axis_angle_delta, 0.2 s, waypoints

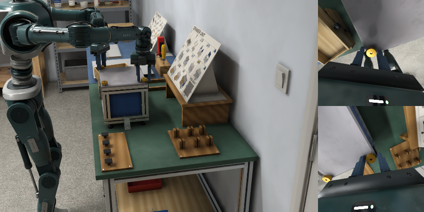R 555 -275 1053, 0 0 -100, 96 -27 -1, 37. L 375 -44 1053, 0 0 -100, -56 -83 0, 37. Base. Camera 318 -1897 1641, 17 90 -41, 98 -19 -2

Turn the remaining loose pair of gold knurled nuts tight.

right position: 0.1 0.0 0.0; rotation: 0.00 0.00 1.00 29.0
left rotation: 0.00 0.00 1.00 31.0
base: 0.0 0.0 0.0
